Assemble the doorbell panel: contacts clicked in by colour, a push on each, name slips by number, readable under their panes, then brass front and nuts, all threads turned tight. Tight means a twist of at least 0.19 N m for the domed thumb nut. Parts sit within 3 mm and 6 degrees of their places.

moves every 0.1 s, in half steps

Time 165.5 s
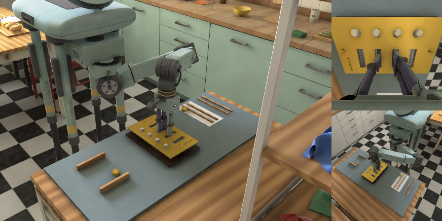C532 R503676502499600499433500574028e525637587

R500494500498500502500
hold
R500500500500500500510
R500500500500500500503
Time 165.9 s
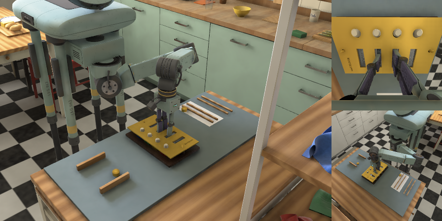C532 R503676502498600499433500574028e525637587

R500500500500500500500
hold
hold
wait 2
R498494500
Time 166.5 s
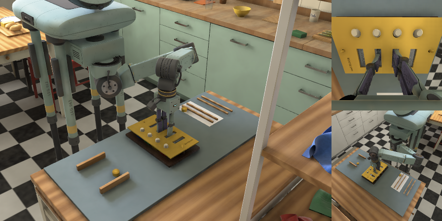C532 R503676502498600499433500574031e525637587

R498486500502498500500
R500472502502496500500
R503460505500492500510
R505456513500482500500
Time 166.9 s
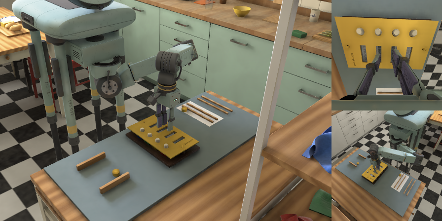C532 R504669503499600499429500570033e524634587

R507462523500468498500
R511476530500454500500
R514488538500444500500
R517496548502432500500
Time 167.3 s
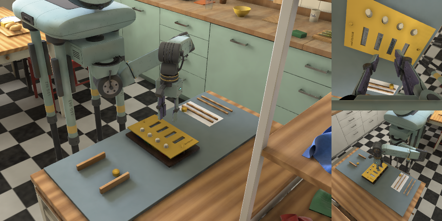C532 R506665510500600499409500541041e520628595

R518498555502420500500
R522500563500410500500
R524500564500406500500e464496569
R523500569500400500500e462502568
